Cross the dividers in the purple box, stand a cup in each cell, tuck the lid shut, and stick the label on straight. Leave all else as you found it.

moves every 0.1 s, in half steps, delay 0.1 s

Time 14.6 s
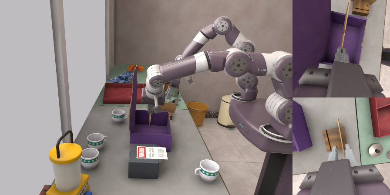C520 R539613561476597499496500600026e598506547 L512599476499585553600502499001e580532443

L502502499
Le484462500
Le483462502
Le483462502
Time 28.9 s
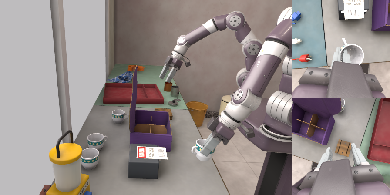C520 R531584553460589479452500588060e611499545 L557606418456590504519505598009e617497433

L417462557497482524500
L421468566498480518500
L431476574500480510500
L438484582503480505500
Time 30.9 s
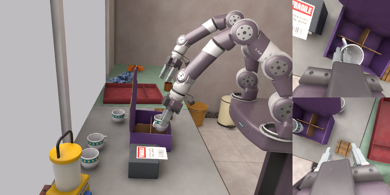C520 R531584553460589478452500588060e611498545 L526613472464593492477500597009e590508459

L508532500503466497500
L506540499501472496500
L502548499500484498500
L498548500502494500500
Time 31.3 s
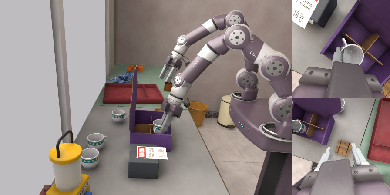C520 R531584553460589478452500588060e611498545 L527620472470594485455500589009e586513462

L498540500
L496528499500500500510
L498514500
hold
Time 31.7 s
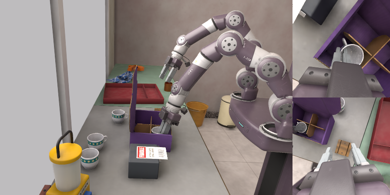C520 R531584553460589478452500588060e611498545 L526629472471594484452500588011e581519464

L502498499
hold
hold
hold
L502472499
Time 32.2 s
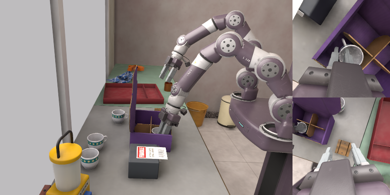C520 R531584553460589478452500588060e611498545 L526630472471594484452500588019e581519464

R502498499 L502446499
L505430495
L511426486500494500500
L529434462500484502500
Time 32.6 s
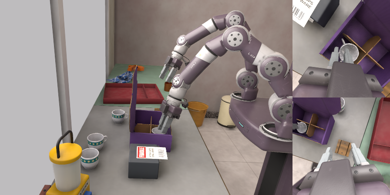C520 R531584553460589478452500588060e611498545 L526620472471594484452500588019e585513462

L549446438498472501500
L564456420498466501500
L569462415498462501500
L571464414498462501500
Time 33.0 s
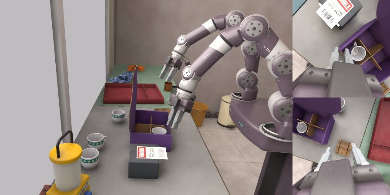C520 R531584553460589478452500588060e611498545 L535608460472594479438499578019e596503456

L569466415496462501500
L560470426496466501500
L548476441496474499500
L529486466498486500500
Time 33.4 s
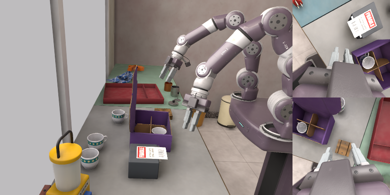C520 R531584553460589478452500588060e611498545 L550600442478593470418499558019e608497448

hold
hold
hold
hold
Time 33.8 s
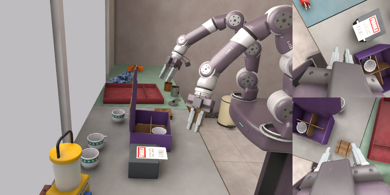C520 R531584553460589478452500588060e611498545 L552599439479593469416500554019e611496446

B501500500
B509500500
B524500500
B539500500
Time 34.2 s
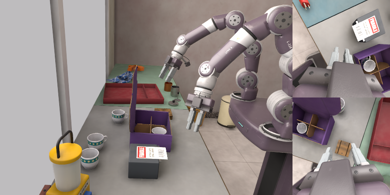C520 R530583553460589478452500588060e610498545 L552599439479593469416499554019e610496446

B550501500
B553501500
B549501500
B539500500
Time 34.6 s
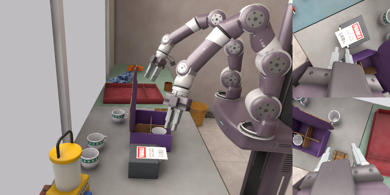C520 R506584553460589478452500588060e590498546 L528600440480593469416500554019e590496447

B525500500
hold
hold
hold
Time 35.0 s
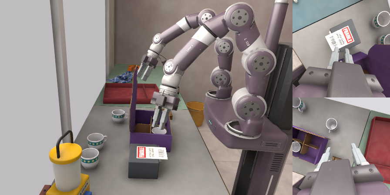C520 R498584554460589478452500588060e579498546 L519599440480593469416500554019e579496447

hold
hold
hold
hold
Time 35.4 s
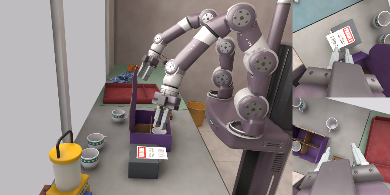C520 R498584554460589478452500588060e579498546 L520599440480593469416500554019e579496447

hold
hold
hold
L494500472
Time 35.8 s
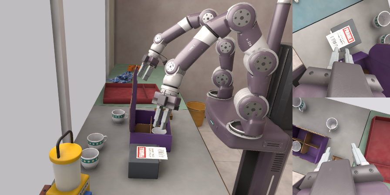C520 R498584554460589478452500588060e579498546 L520599440479593469416500554019e579496447

L485498441
L479498415
L472498401
L459498402
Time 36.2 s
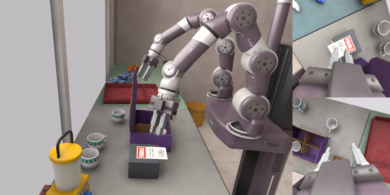C520 R498584554460589478452500588060e579498546 L516600427480593469416500554019e577496444

L443496411
L421496432
L404496453
L398498472
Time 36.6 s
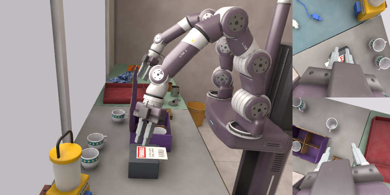C520 R498584554460589478452500588060e579498546 L502600410480593470416500554019e567500437

L394498486498500501500
L393498492
L394500498498500501504
L403516519
